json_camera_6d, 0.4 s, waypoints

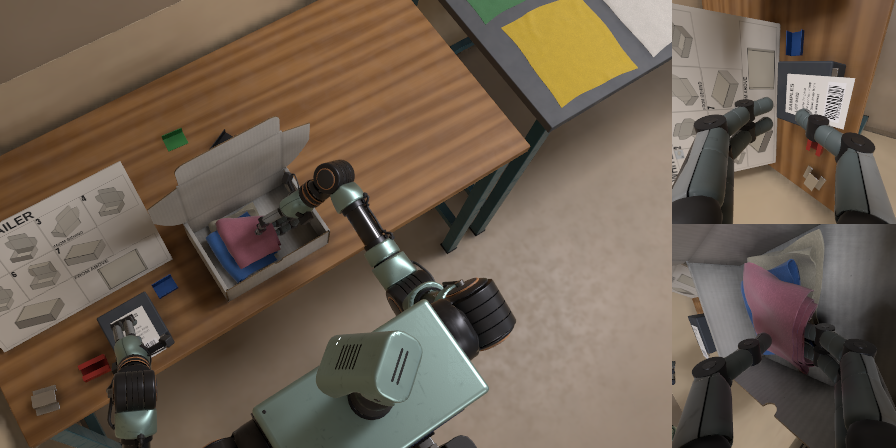R -162 13 1726, -68 49 55, 61 -5 79, 24, tips 0 -21 146, 12 20 146, -12 20 146. L -416 224 1501, -27 -29 92, 37 85 38, 22, tips 0 21 145, 12 -19 147, -12 -19 146. Base. Camera 2476, 6 -37 -93
{"right": {"position": [-0.162, 0.013, 1.726], "rotation": [-0.418, -0.868, 0.267, 0.607, -0.049, 0.794], "gripper": 0.024, "thumb": [0.000, -0.021, 0.146], "index": [0.012, 0.020, 0.146], "middle": [-0.012, 0.020, 0.146]}, "left": {"position": [-0.416, 0.224, 1.501], "rotation": [0.887, -0.446, 0.120, 0.374, 0.846, 0.381], "gripper": 0.022, "thumb": [0.000, 0.021, 0.145], "index": [0.012, -0.019, 0.147], "middle": [-0.012, -0.019, 0.146]}, "base": [0.000, 0.000, 0.000]}

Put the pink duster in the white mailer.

{"right": {"position": [-0.136, -0.007, 1.719], "rotation": [-0.433, -0.868, 0.245, 0.727, -0.176, 0.664], "gripper": 0.024, "thumb": [0.000, -0.022, 0.145], "index": [0.012, 0.020, 0.146], "middle": [-0.012, 0.020, 0.146]}, "left": {"position": [-0.416, 0.224, 1.501], "rotation": [0.887, -0.446, 0.120, 0.374, 0.846, 0.381], "gripper": 0.023, "thumb": [0.000, 0.021, 0.145], "index": [0.012, -0.019, 0.147], "middle": [-0.012, -0.019, 0.146]}, "base": [0.000, 0.000, 0.000]}
